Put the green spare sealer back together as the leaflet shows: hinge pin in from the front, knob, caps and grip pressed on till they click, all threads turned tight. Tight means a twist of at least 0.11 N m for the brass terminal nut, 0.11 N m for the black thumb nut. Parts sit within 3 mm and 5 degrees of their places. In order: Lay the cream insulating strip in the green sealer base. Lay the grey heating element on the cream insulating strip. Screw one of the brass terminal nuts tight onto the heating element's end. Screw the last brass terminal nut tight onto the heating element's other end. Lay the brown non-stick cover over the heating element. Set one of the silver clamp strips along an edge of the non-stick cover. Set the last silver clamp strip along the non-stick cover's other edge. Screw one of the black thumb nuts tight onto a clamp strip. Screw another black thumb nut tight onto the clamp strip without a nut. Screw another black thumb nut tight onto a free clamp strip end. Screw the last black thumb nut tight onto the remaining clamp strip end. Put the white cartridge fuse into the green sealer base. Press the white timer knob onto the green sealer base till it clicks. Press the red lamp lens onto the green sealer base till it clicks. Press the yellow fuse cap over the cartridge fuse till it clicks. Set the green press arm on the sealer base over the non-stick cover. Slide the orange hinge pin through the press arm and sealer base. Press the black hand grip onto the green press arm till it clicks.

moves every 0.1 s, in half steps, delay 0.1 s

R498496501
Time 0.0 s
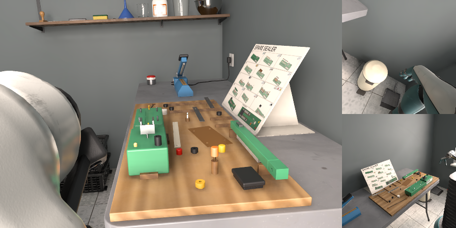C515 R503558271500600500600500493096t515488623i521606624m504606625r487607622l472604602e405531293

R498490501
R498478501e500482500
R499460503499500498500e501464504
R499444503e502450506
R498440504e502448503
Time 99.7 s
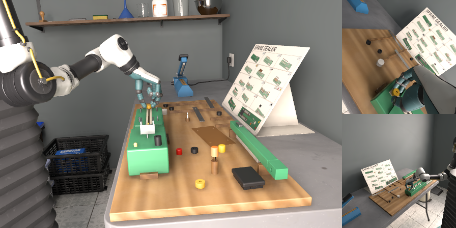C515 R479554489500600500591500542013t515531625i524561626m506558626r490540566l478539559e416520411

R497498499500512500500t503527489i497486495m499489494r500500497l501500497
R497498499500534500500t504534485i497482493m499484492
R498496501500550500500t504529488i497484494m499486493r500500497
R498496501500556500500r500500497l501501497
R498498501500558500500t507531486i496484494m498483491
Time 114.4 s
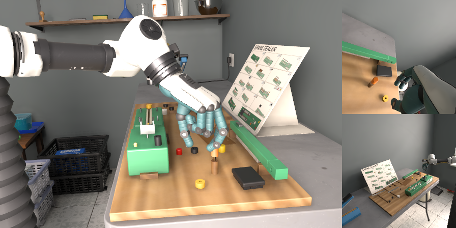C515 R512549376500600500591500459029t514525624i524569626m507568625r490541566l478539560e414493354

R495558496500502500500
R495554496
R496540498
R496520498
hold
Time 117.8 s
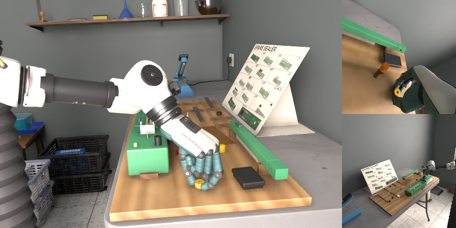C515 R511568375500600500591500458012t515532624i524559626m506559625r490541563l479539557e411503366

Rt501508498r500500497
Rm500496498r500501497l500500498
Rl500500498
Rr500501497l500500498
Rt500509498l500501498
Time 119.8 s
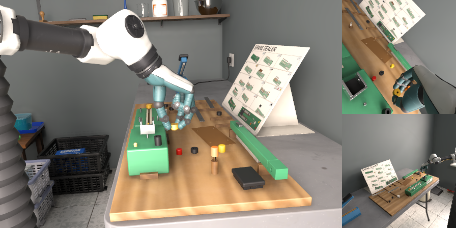C515 R499544401500600499590500544011t515532624i524558626m506559625r489543556l478542551e413482343

R464472581501436502500
R465476583501436502500
R464480581501438502500
R464494581501438502500
R464508581500438500500
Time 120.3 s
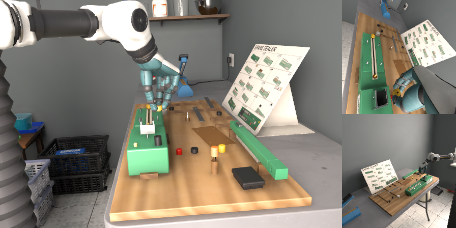C515 R490538421500600499553501585011t515532624i524558626m506559625r489543556l478542551e416487349

R470530569500438500500
R476546553500442500500
R484550533503450501500
R491542518503464501500
R496524505500480500500
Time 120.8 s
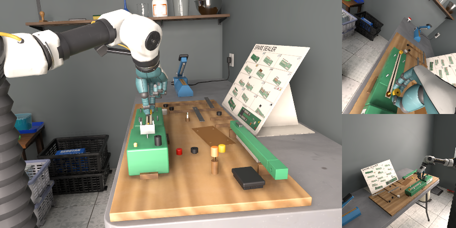C515 R482547436500600500505500600011t515532624i524558626m506559625r489543556l478542551e417503370

hold
hold
R498496501500500500500
hold
hold
hold
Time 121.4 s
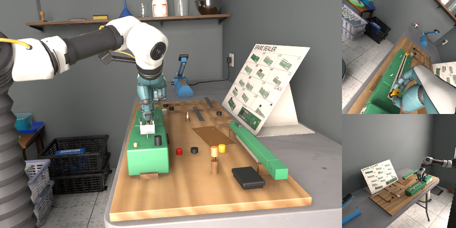C515 R482550437500600500496500600011t515532624i524558626m506559625r489543556l478542551e417504374

hold
R497500499
R497504499
R497508499
R498508501
R498506501
R498506501
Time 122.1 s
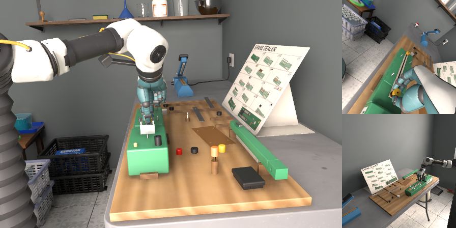C515 R482552437499600500496500600011t515532624i524558626m506559625r489543556l478542551e417505374

R498506501
R498508501
hold
hold
hold
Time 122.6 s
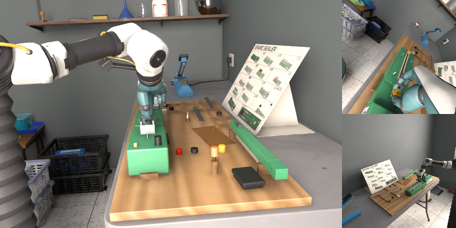C515 R482554437499600500496500600011t515532624i524558626m506559624r489543556l478542551e416505375

R498500501499532498500t501514495i499493498m500494498l500500501
R498500501499566498500t502524491i498488496m499490496r500500501
R498498501500584500500t503531486i497485494m499487493
R499498503500584500500m499486493
R501498504500586500500t504530487i496484494m500485493r500500499
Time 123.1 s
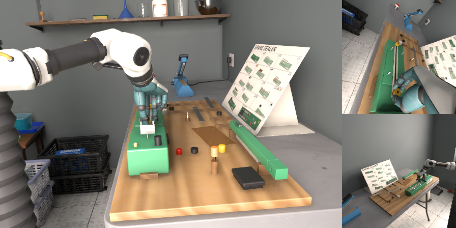C515 R482554436499600500538501593009t514534624i525557626m505558624r490543557l478542551e409508371

R502498503499590498500
R502498503499594498500
R501498502499596498500
R501498502499604498500
R501500502499606498500
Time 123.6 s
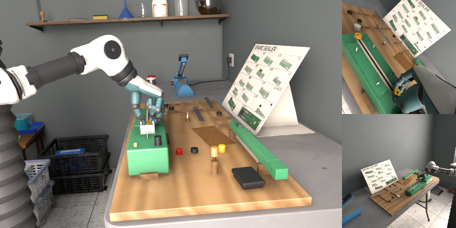C515 R482554437499600501593500537009t514533624i525556626m506557625r490543556l478542551e394517383

R501500502497610499500t504531486l501500499
R501498502498612501500
R501498502498612501500
R503500501498610501500t503524491i497489496m499490495
R501500502498610501500t501509498i499496499m500496499
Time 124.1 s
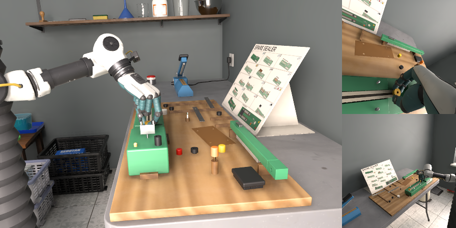C515 R482554437500600501584501446009t514533624i524556626m506557625r490542556l478542551e391520410

R500498500497596499500t500499500i500502500m500501500
R498498501497522499500t501497500i500504500m501503500
R497498502498440501500t501496500i500506500m500505500
R496496501498392501500t502495500i500511500m500508500r500500503l500499503
R494494499499380498500t501496500i500507500m500508500r500499503l501497504
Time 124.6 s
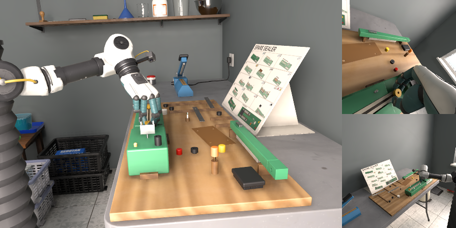C515 R483554437500600501565501424016t514529624i524559626m506561625r490542556l478542551e395518418

R497494499499376498500t501499500m500504500r500498507l501498506
R497496499500376500500t500501500m500500501r500499504l500499503
R498496501502380499500t500502500m500498500l500500502
R498498501502386499500r500500502l500500502
R498496501503390501500l501499502
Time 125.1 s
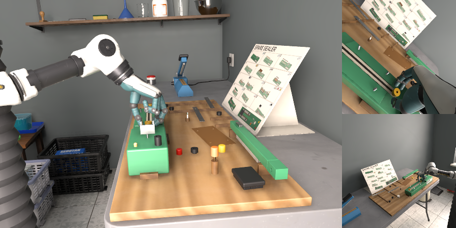C515 R482554436500600499596500528024t515527624i524566626m506566625r490541562l478539556e390520392

R498496501501394502500r500500502l501500502
R499496503501398502500r500500502l501500502
R499496503501404502500r500500502
R501496502501408502500l500500501
R500496500501410502500t500505500i499494500m500496500
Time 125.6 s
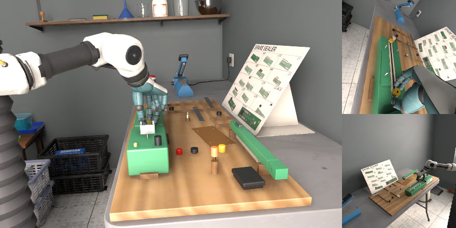C515 R482554436501600499546501589023t515528624i524566626m506566625r490541565l479539559e406510372

R500496500501408502500m500495500
R498494501501408502500t500505500i500493499
R498494501501436502500t500505500i500498499m500495500
R498494501501472502500t500499500m500498500
Rt501511496i499494498m500496498r500500499l500500499
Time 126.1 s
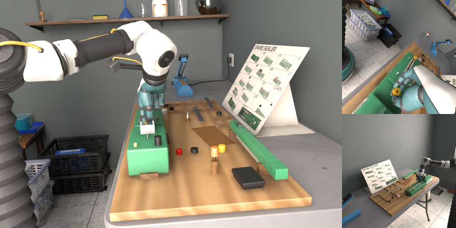C515 R483554436501600500473500596014t515532625i524561626m506561625r490541566l479539559e420505380

Rt502521492i498488497m499492496r500500497l501500497
Rt502523491i498487496m499491495
Rm499491496r500500497l501501497
Rt503521492i497487495r500500497l501501497
hold
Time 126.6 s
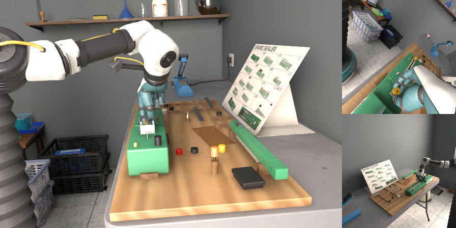C515 R483554436500600500472500596010t514534623i524560626m505558624r490541563l479539557e420505380

R496494501t504521492r500500497l500500498
Rr500501497l500500498
Rt505523491i498486495l500500498
Rt505526489i498484494m501492496r500501497l500501498
Rt505523491i498486495m501493497
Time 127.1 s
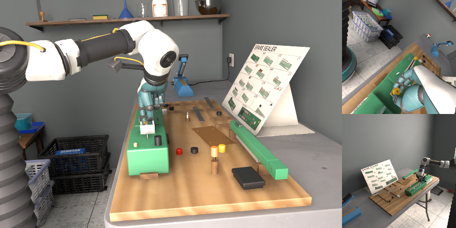C515 R483554436500600500472500596009t514534624i524560625m505557624r490541558l479540553e420505380

R496494501500506500500t505526489i497484494m500492496r500501498
R496494501500538500500t506528487i496483493m499491495l500501499
R496496501500572500500t506530487i496482493m499490495
R494496502500590500500t507530487i496481493m500490496
R494494502502590499500t508530487i496481492l500501500
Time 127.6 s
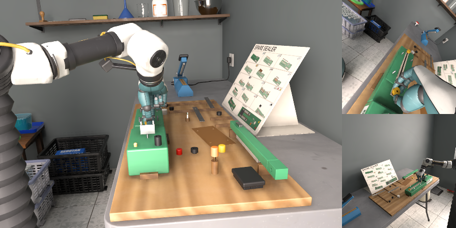C515 R483554436500600500504500600007t512536623i525560625m505556623r490542556l478541551e416505375

R495496503502592499500t509529487
R495496503500594500500
R495496503500598500500
R496496505499602498500t512529487i494481492
R496496505499608498500
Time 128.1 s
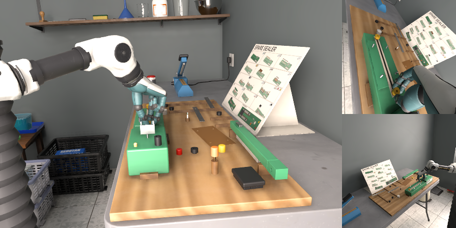C515 R482554436499600500576500565006t511537623i527559625m506556624r490543556l478542551e400513374

R497496507499612498500
R499496506499616498500t513529486i492480491
R500496507499620498500
R502496506499622498500
R502494506500624500500t508525489i500480492m500495497
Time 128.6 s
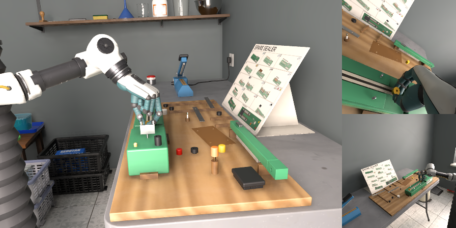C515 R481554436500600500596500473007t517535624i518562626m506553623r490543556l478542551e388521402

R505494507500624500500t498510497i504492498m500502501
R507494507497612499500t493500500i503500500m500505502
R506494505497538499500t495498500i501502500m500507502
R505496504499450498500t498497499i500505500m500507501
R504496502501394497500t501494499i501506499m501511501r500498503l500500502
